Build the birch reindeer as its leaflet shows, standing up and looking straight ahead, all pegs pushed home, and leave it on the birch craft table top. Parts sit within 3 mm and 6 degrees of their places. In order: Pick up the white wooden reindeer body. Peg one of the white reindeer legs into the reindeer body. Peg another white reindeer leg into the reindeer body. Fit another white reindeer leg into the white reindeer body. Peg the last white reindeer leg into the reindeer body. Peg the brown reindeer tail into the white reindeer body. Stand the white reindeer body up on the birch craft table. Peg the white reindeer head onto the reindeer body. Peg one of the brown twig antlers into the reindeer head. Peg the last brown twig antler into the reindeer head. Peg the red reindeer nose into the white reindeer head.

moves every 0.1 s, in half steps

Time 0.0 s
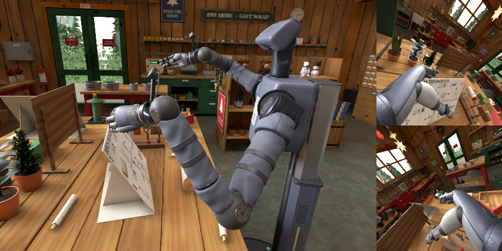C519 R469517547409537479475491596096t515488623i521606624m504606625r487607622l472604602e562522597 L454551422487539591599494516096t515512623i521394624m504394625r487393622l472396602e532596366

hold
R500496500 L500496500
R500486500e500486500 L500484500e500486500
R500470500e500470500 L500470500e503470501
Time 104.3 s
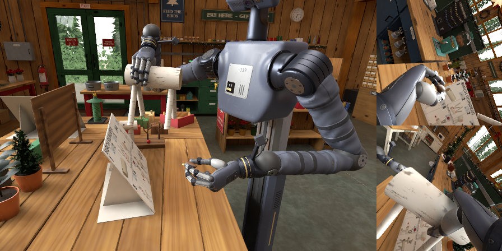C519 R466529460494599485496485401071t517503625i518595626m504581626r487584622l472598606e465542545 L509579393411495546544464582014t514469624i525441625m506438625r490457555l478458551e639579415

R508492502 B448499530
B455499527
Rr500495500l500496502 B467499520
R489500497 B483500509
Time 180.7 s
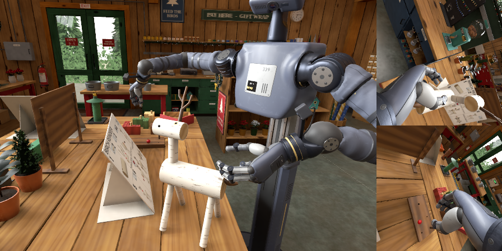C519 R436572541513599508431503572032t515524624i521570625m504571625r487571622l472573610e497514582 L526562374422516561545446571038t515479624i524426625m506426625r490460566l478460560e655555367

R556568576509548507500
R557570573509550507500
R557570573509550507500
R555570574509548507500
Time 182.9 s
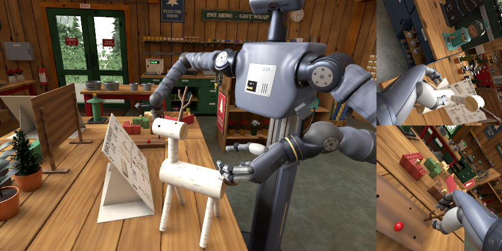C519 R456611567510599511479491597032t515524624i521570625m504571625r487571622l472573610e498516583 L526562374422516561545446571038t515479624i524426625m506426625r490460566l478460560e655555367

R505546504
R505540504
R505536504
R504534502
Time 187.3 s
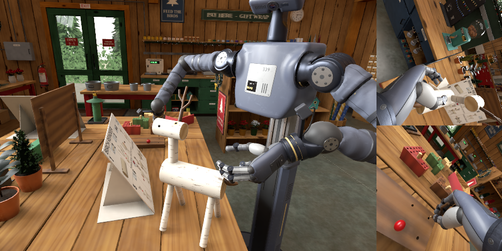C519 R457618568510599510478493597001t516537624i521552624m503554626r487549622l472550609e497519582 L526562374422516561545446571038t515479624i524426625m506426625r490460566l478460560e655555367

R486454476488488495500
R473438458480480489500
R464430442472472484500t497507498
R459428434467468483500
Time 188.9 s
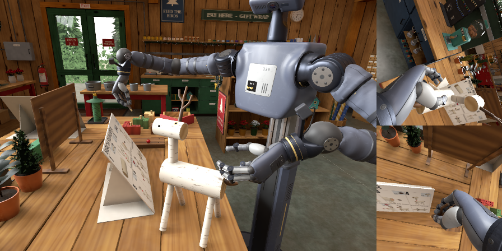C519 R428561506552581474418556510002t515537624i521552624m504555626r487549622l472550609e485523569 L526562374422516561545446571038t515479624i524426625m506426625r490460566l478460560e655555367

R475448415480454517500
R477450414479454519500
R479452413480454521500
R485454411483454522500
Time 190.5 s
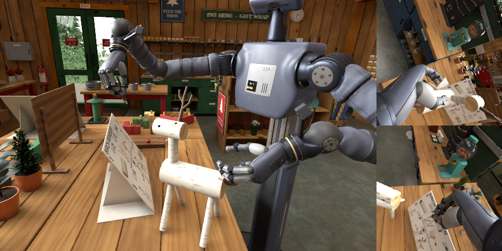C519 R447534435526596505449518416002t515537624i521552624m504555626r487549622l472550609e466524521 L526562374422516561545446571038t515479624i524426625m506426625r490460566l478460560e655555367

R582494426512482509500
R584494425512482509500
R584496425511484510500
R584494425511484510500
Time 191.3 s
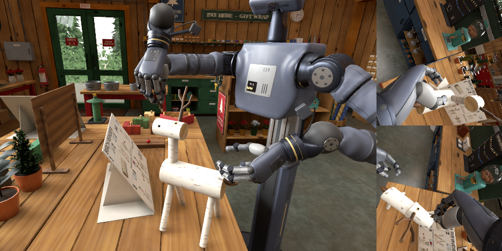C519 R484533403507596527469528409002t515537624i521552624m504555626r487549622l472550609e472515485 L526562374422516561545446571038t515479624i524426625m506426625r490460566l478460560e654555367

R566508450509488507500e523452452
R541522476503494505500e509470483
R521532499501498502500t498510497m501492496e499498503
R505524509t498508497i500500501 Le502498499
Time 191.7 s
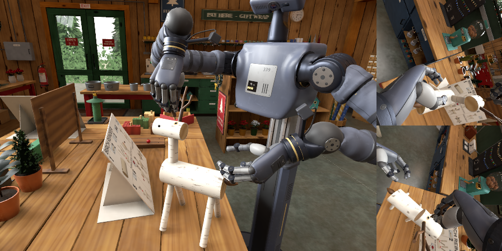C519 R492538399503595531472530409001t515537624i521552624m504555627r487549622l472550609e474509480 L527563374422516561545446571038t515479624i524426625m506426625r490460566l478460560e654555367

hold
R500498500
Rm500493496
hold
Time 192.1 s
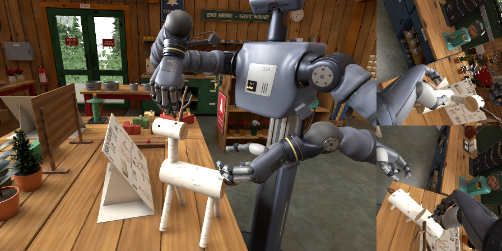C519 R492538399503595531472530409002t515537624i521552625m504555626r487549622l472550609e474509480 L527563374422516561545446571038t515479624i524426625m506426625r490460566l478460560e655555367

hold
R498502501501502502500
R499506503502506503500
R502510503502508503500
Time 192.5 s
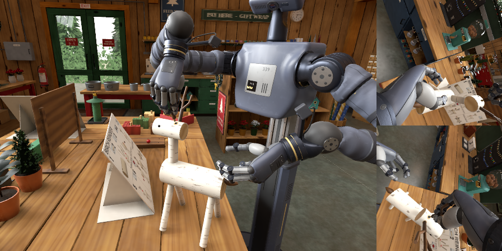C519 R491539400502595531468530410002t515537624i521552625m504555626r487549622l472550609e474509480 L526562374422516561545446571038t515479624i524426625m506426625r490460566l478460560e655555367

R504510502503506501500
R504510502
R502510503
hold
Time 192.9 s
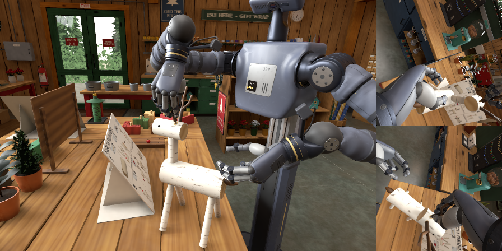C519 R492541400503595532467531411002t515537624i521552625m504555626r487549622l472550609e474510480 L527562374422516561545446571038t515479624i524426625m506426625r490460566l478460560e655555367

hold
hold
R501506502
R502512503500498500500
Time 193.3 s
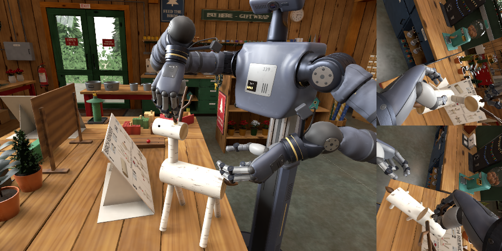C519 R492542400503595532467531411002t515537624i521552625m504555626r487549622l472550609e474510480 L527562374422516561545446571038t515479624i524426625m506426625r490460566l478460560e655555367

R503516505502498499500
R503516505
R503520505504498500500
R503524505506498499500t498509497i500498499
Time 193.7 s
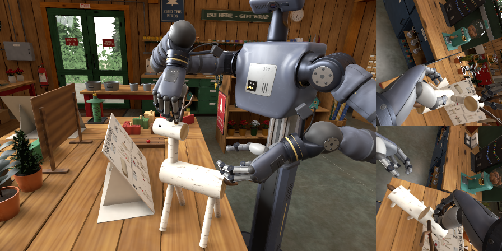C519 R493545401503594534469533411002t514536624i521552625m504554625r487549622l472550609e474512480 L527562374422516561545446571038t515479624i524426625m506426625r490460566l478460560e655555367

R502526503506500499500t499511497
R500528504504500500500t500512496
R500526504t500513496
Rt502514496i499497499m500497499
R499518503502500499500
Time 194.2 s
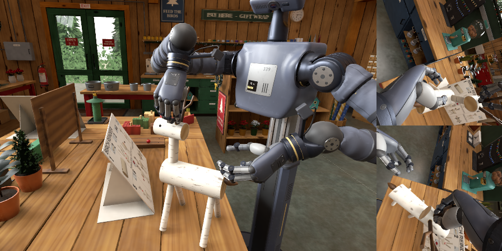C519 R494546402502593536469535412002t514534625i521551624m504552625r487549622l472550609e474513479 L527562374422516561545446571038t515479624i524426625m506426625r490460566l478460560e655555367

hold
hold
R499512503
R498506501
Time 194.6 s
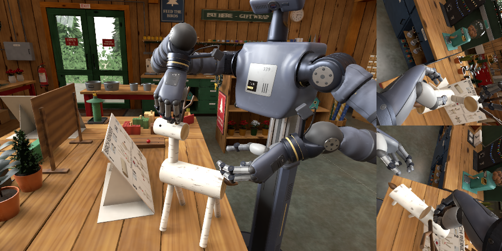C519 R494546402503593537469536412002t514535625i520551624m504552625r487549622l472550609e474512479 L527562374422516561545446571038t515479624i524426625m506426625r490460566l478460560e655555367

R500500500498500501500
R499496498
R499494498
R499494498
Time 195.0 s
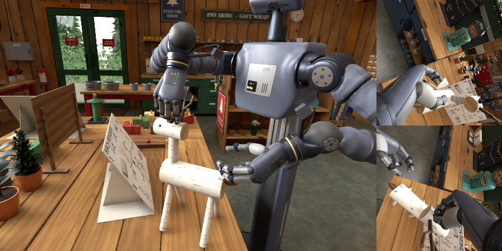C519 R493546402503593537469536412002t515535625i520552625m503553626r487549622l472550609e474512479 L526562374422516561545446571038t515479624i524426625m506426625r490460566l478460560e655555367

R499494498
Rt501512496i500496498m501495498
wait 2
Rt500506498i500498499m500497498
Rt499500500i500500501m499500500
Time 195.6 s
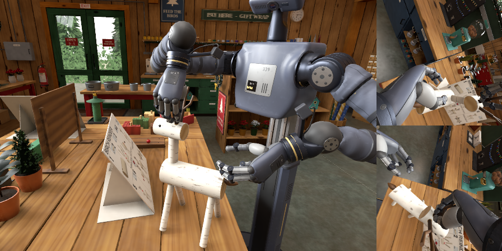C519 R493545401503593536469535412002t515536625i521552624m504554626r487549622l472550609e474512479 L526562374422516561545446571038t515479624i524426625m506426625r490460566l478460560e655555367

Rt500498500i500502500m500501500r500502500l500502500
Rt500497500i500503500m500502500r500503500l500503500
hold
Rt500499500
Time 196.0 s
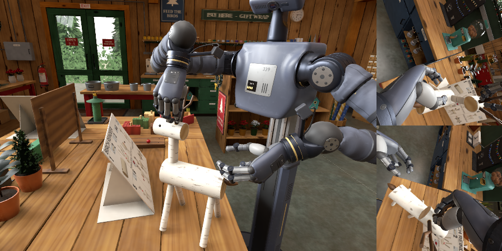C519 R493545401502593536469535412008t515533625i521555625m503556626r487551622l472553609e474512479 L527562374422516561545446571038t515479624i524426625m506426625r490460566l478460560e655555367

Rt500499500i500504500m500504500r500504500l500504500
Rt500501500m500504499r500508500l501507500
Ri500504501r500508500l500507500
Rl500506500
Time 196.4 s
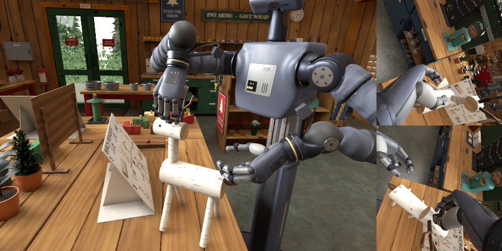C519 R493545401502593536469535412012t515533625i521559625m503560625r487559622l473560609e474512479 L527562374422516561545446571038t515479624i524426625m506426625r490460566l478460560e655555367

Rt500498500i500503501m501502500r500505500l499506500
Ri500502500r500503500
hold
hold
Rt500498500i500503500m500502500r500502500l500502500
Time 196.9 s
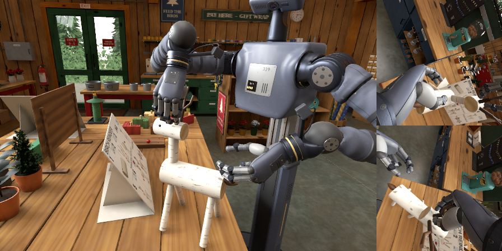C519 R493545401502593536469535412016t515531625i521561626m504562625r487563622l472565609e474512479 L527562374422516561545446571038t515479624i524426625m506426625r490460566l478460560e655555367

hold
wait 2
Rt500498500i500502500m500503500r500503500l500502500
hold
Ri500502500
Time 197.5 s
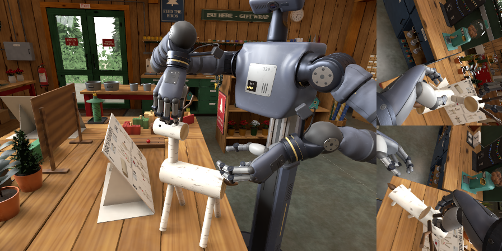C519 R493545401502593536469535412022t515528625i521565626m504566625r487566622l472568609e474512479 L527562374422516561545446571038t515479624i524426625m506426625r490460566l478460560e655555367

hold
R501492497t500494500i500505500m500505500r500505500l500506500
R499476491i500505500
R496462489t501493500i500506500m500506500r500506500l500506500
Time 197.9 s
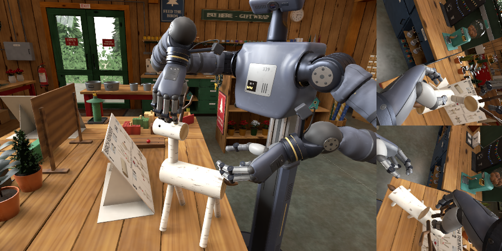C519 R493542400502593536469535412033t514523625i521570626m504571625r487571622l472573609e475510478 L526562374422516561545446571038t515479624i524426625m506426625r490460566l478460560e655555367

R489454490t501493500i500507500m500506500r500506500l500506500
R485452490i500505500e508458493
R480450493e506450499
R478448494e508454498
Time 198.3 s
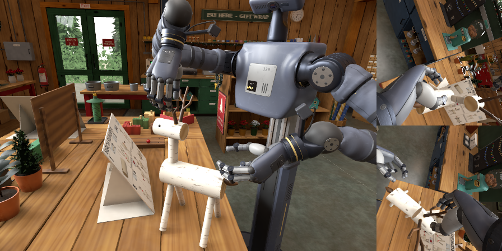C519 R489531398502593536469535412044t515517625i521576626m504576625r487577622l472578609e477502476 L526562374422516561545446571038t515479624i524426625m506426625r490460566l478460560e655555367

R478448494
R483460494
R491480496
hold
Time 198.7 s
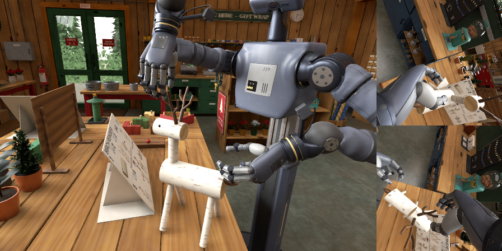C519 R486524397502593536469535412044t515517625i521576626m504576625r487577622l472579609e478497475 L527562374422516561545446571038t515479624i524426625m506426625r490460566l478460560e655555367

hold
R501500502
R501500502i500502500m500501500
Rt500493501i500509502m500505501r500495498l500499500
Rt500483501i501519501m501515501r501480487l502485497
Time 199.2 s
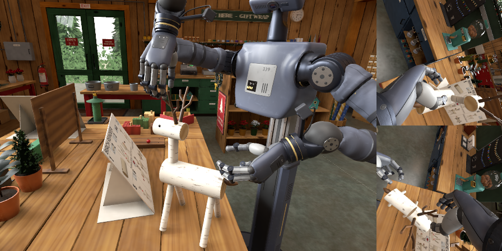C519 R487524397502593536469535412048t515515625i521580626m504578626r487575622l472578609e478497475 L527562374422516561545446571038t515479624i524426625m506426625r490460566l478460560e655555367

Rt500476499i502521499m501523500r502464464l506464482
Rt500478497i502519497m502524499r503470455l506464463
Rr502487461l507479459
Rl501495471
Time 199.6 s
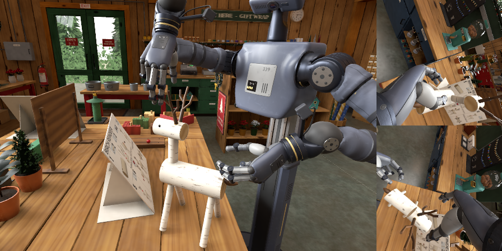C519 R487524397502593536469535412096t515490623i523605625m506604626r490539574l479539574e478497475 L526562374422516561545446571038t515479624i524426625m506426625r490460566l478460560e655555367

hold
Rr500500498
R494492513488504491500t500514502i500492501m500492500r500500499l500501498
R482480536469508474500t500517502i500489501m500488500
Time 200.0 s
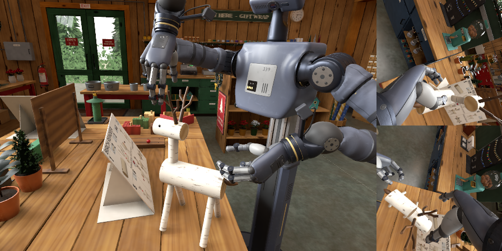C519 R486523397505594533468533411096t515491624i523603625m506604625r490540567l479539561e477498478 L527563374422516561545446571038t515479624i524426625m506426625r490460566l478460560e655555367

R468478556456510465500t500515501i500487500m500489500
R461486567456514465500t500511500i500489500m500488500
R457504569463518473500t500511500i500488500m500488500
R456526568474522480500t500511500i500488500m500488500
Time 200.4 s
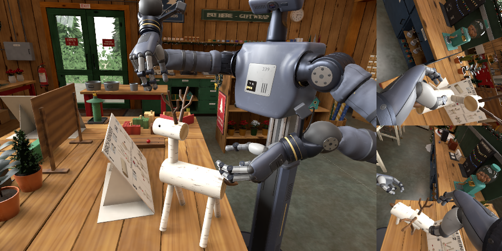C519 R479521410530596501464512407063t515509625i523587626m506588625r490540567l479539560e467511502 L526562375422516561545446571038t515479624i524426625m506426625r490460566l478460560e655555367

R454546569485526486500t500504500i500490500m500489500e491552614 L499498503497500502500t500509500i500492500m500492500
R448560573490530492500t500502500i500495500m500495500 L492492514490498506500t500517500i500483500m500484500
R443568577494532494500t500502500i500497500m500496500 L484488524484498509500m500485500
R442570578494532494500t500499500i500499500m500499500 L481486527483498510500
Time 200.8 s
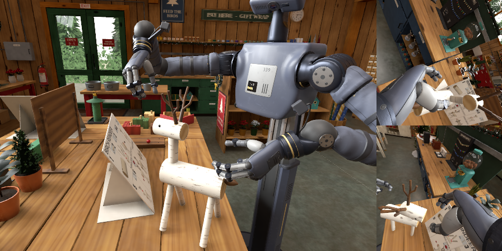C519 R468533425535592485445507417048t515515625i523577625m506578626r490540567l479539560e466522526 L525561377421517559546453575066t515493624i524412625m506413625r490460566l478460560e652560369

R444570579494530494500t500504499i500497499m500496499r500500499l500500499 L482488529483500510500
R449568579495530496500t500502500i500499500m500499500 L485488525483500510500
R456566579499530498500t500504500i500498500m500498500 L486488524483498510500
R463564582502528499500t499500500i500501500m500501500 L486488524484498509500
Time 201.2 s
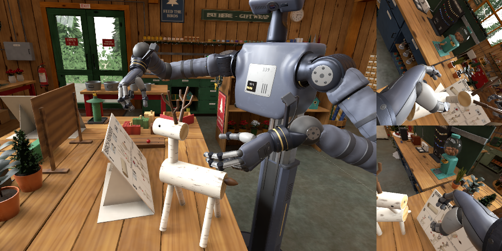C519 R456548442533591473427507432043t515518625i523575625m506576625r490540566l478539559e472528547 L521558382419519556548467581072t515496624i524410625m506410625r490460566l478460560e648568374

R467564587502526499500t500499500l500500501 L483488526484500509500
R471562589503526501500t500499500e545486580 L483488526483500510500
R474562590505524501500e546478575 L483488526483498510500
R479560591506524503500 L485488525483498510500
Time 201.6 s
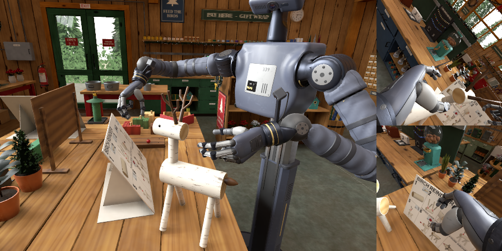C519 R449561459528591469416507446044t515517625i523576625m506577625r490540566l478539560e482526565 L517556387418520553550480584072t515496624i524410625m506410625r490460566l478460560e642575379

R488558593509522504500 L485488525484498509500
R494556596511522503500 L485488525484500509500
R495556598512522505500 L485490525483500510500
R498556599513520506500 L485490525483498510500
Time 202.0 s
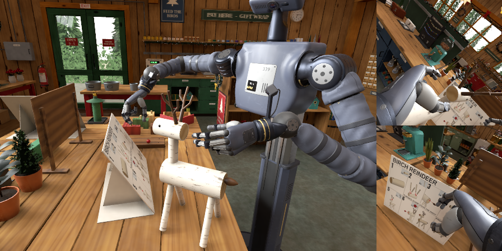C519 R446574480520594472408508462044t515517625i523576625m506577625r490540566l478539560e493518578 L513554393416521550550494586072t515496624i524410625m506410625r490460566l478460560e637581385

R501554599515520505500 L488490519488498507500
R501554599515520505500 L493494509495500503500
R501554599515520505500
R501554599514520504500
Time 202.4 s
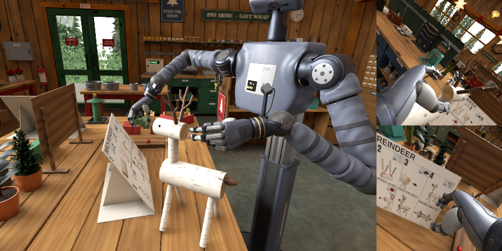C519 R445588505511597480402507479044t515517625i523576625m506577625r490540566l478539560e502509585 L511552396415521548550503587072t515496624i524410625m506410625r490460566l478460560e634584388

R500554598514520504500
R500556598515520505500
R499556600515520505500
R499556600515520505500
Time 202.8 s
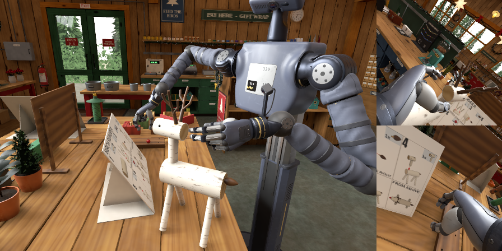C519 R445600527505599489400505495044t515517625i523576625m506577625r490540566l478539560e506504587 L511552396415521548550503587072t515496624i524410625m506410625r490460566l478460560e634584388

R501556599515520505500e506506503
R500556598515520505500
R498558580512516505500
R502564550506510503500
